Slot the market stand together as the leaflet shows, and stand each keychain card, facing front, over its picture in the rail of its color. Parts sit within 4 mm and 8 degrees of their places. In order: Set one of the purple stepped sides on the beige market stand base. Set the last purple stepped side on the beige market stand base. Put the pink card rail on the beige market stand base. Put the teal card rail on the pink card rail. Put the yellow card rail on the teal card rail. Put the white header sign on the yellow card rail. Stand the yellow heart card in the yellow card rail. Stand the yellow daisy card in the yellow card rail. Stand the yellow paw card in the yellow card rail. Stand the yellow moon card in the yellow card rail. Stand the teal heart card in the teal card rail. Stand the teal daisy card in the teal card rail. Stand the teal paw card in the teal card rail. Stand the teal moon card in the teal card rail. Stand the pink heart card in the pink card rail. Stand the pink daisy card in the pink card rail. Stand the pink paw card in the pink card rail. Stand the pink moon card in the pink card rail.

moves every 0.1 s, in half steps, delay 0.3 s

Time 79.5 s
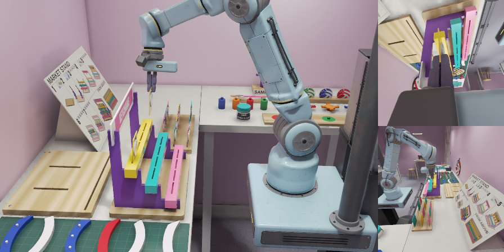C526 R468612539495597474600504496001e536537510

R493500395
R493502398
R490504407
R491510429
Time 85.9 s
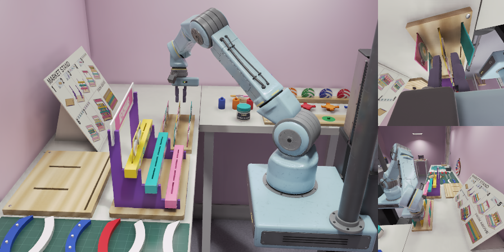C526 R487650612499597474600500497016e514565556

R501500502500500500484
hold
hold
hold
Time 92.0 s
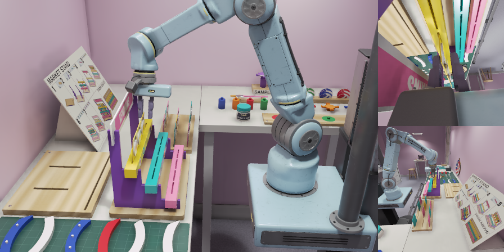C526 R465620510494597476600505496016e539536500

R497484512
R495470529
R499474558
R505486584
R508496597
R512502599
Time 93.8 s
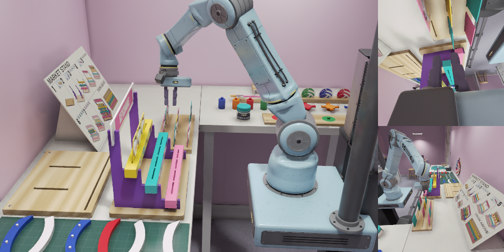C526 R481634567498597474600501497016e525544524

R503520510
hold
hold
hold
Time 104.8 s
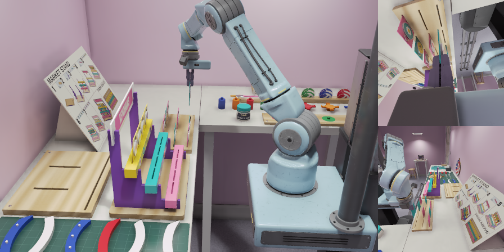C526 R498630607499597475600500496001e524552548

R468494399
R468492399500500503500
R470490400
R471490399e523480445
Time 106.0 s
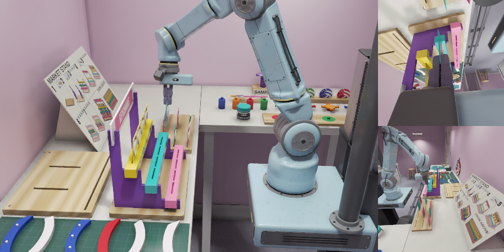C526 R480623542496597474600503496001e540535512

R492500393
R491500392
R492500393
R494500396
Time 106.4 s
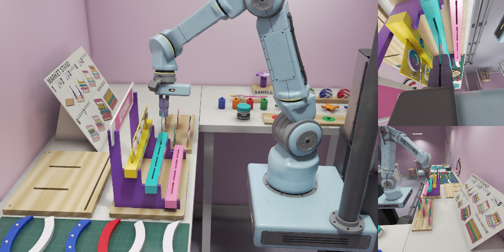C526 R479623519496597474600503496001e547533506

R493502398
R492504406
R490510427
R492512453
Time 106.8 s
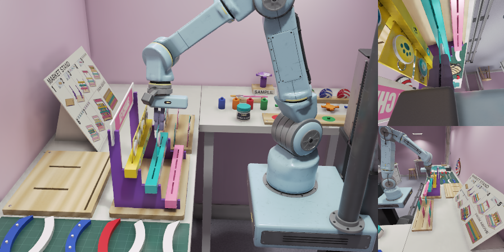C526 R477623495496597474600503496001e549532501

R496510478
R498504494501500502500
hold
hold
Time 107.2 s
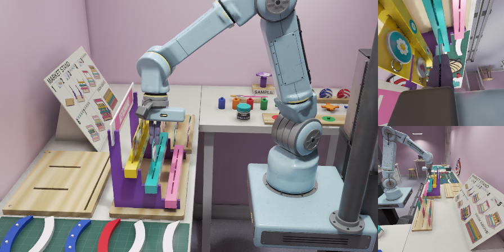C526 R475625479496597474600503496001e547533496

hold
hold
R504502499
R506506498499498498500
R503510498
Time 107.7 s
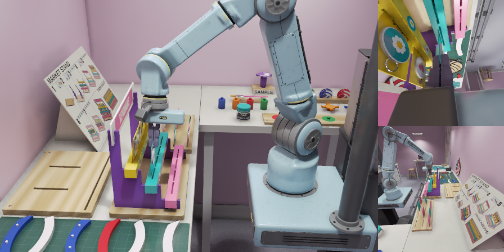C526 R475626478495597475600504496001e547534495

R500514500
R500518500
R500520500
R500516500
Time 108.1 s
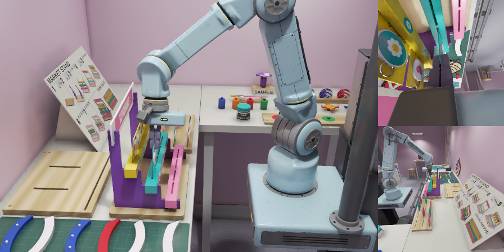C526 R476627478496597474600503497001e547534495

R500506500
hold
hold
hold
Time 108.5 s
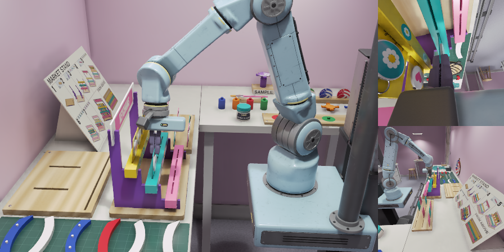C526 R476631478496597474600503497001e545535494

R500500500500500500510
hold
hold
hold
hold
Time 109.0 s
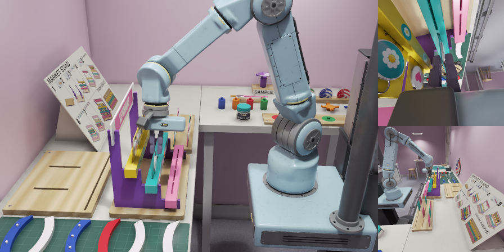C526 R476631478496597474600503497013e545535494

hold
R497484510
R495472526
R498476557
R501490582
R505494596
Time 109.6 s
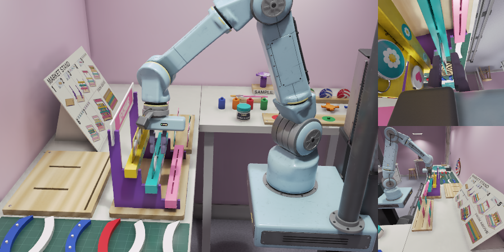C526 R476630479496597474600503497016e545534495

R506496598e498498521
R506498598
R505498596
R506496601
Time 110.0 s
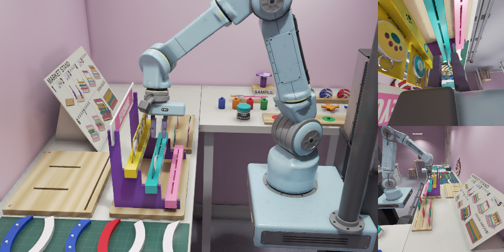C526 R476626495496597474600503497016e547533500

R506498601
R507502595
R508508594
R512518592
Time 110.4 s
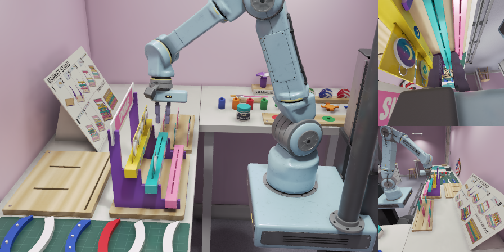C526 R477625517496596474600503497016e544534505

R515528586
R520542583500502497500
R522550579
R523554573500500497500
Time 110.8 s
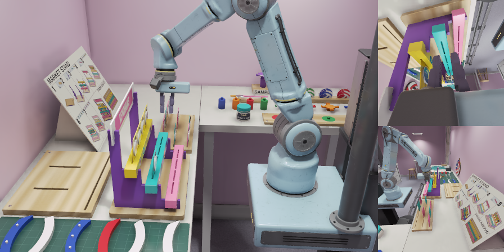C526 R479627537496597474600503497016e539536511

R521554564500500497500
R513546543500500497500
R505536524
R502520509
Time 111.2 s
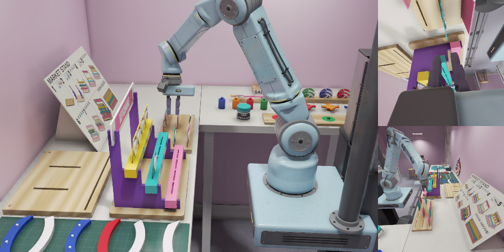C526 R483637554498597474600501496016e530540519

hold
hold
hold
R500516500
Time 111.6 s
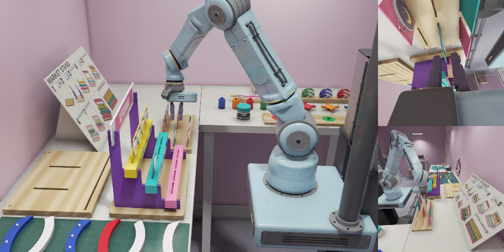C526 R485645561499597474600500496016e524544524

R500530500502500499500
R500534500
R502526499
R503516500
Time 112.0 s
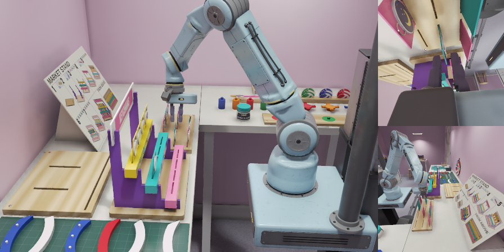C526 R485648561499597474600500496016e523545524

hold
hold
R500498500500500500484
hold
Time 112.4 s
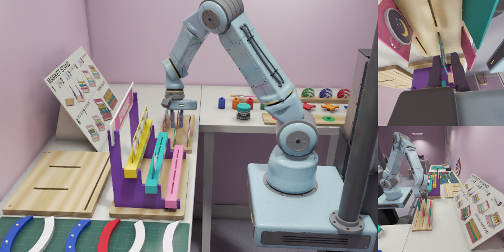C526 R485652561499597475600500496016e520547525

R500500500
hold
hold
hold
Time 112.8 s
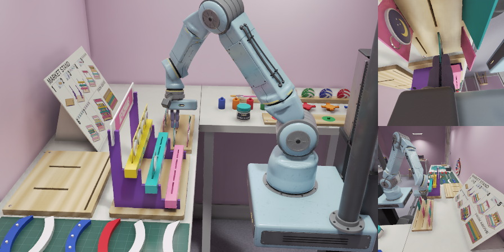C526 R485652561499597475600500496002e520547525

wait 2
R499476498
R500448500
R500420500
R499404498
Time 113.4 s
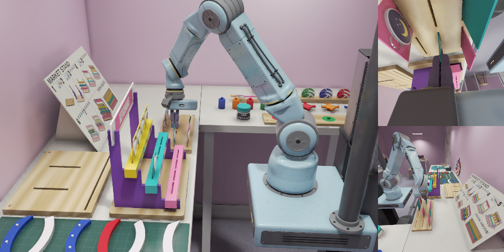C526 R485652561500597475600499496001e520547525

R493406480498500501500
R485420461500500503500
R478446434501500504500
R474466409499500506500
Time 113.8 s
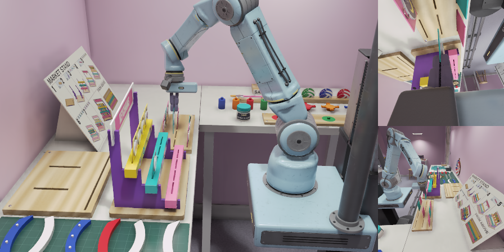C526 R485634560499597475600500496001e529541522

R479486396
R486496392500500503500
R491500389e532488463
R492500390500500500500
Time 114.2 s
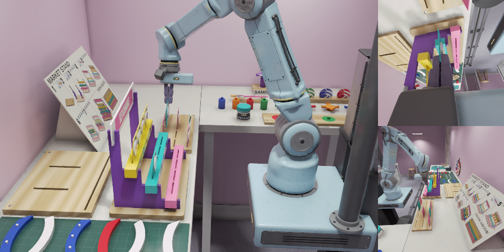C526 R480623544496597475600503496001e539536515

R491500389
R492500390
R492500396
R492504403
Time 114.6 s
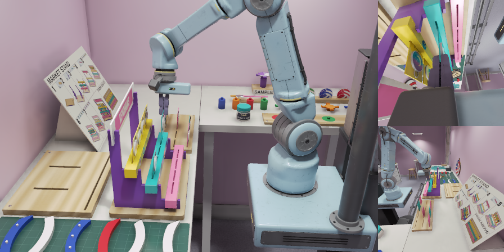C526 R478623520495597475600504496001e546533507

R492510426
R493514450
R495510476
hold
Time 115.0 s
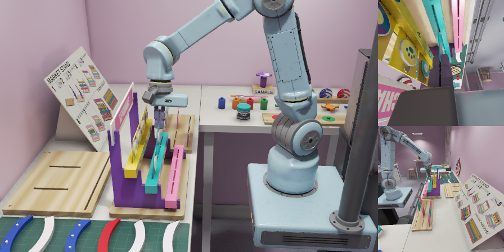C526 R477624498495597475600504496001e549532502

hold
hold
hold
R503504500
R504508499502500499500
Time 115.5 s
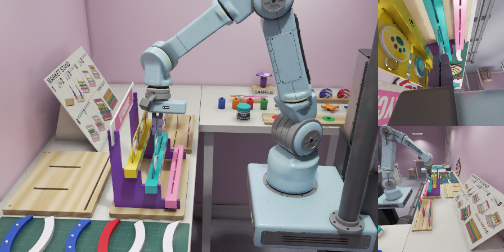C526 R476625494495597475600504496001e548533500

R503510498
R500514500
R498520501
R498522501
R500514500
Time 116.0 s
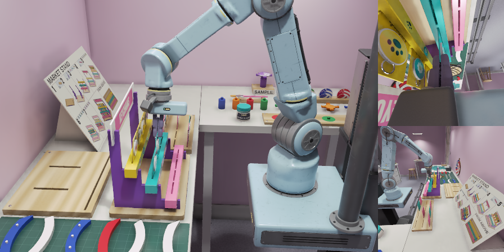C526 R477627494496597475600503496001e547533500

hold
hold
hold
R500500500500500500510
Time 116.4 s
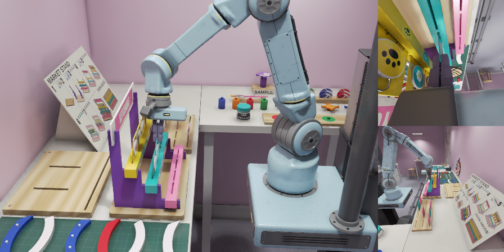C526 R476630494496597475600503496001e545534499

hold
hold
hold
hold
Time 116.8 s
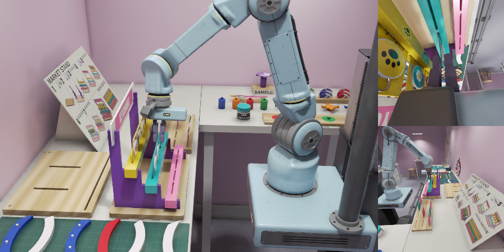C526 R476630494496597475600503496012e545534499

hold
R497484512
R495472529
R499476558
R504488585
R506494601
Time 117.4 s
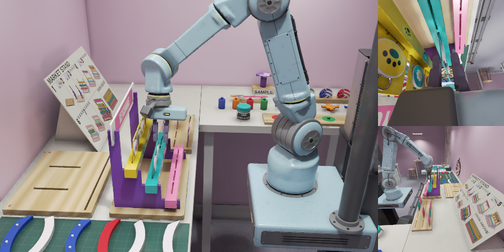C526 R476629495496597475600503496016e546534499

R506496604
R506498601
R504498602
R504502602
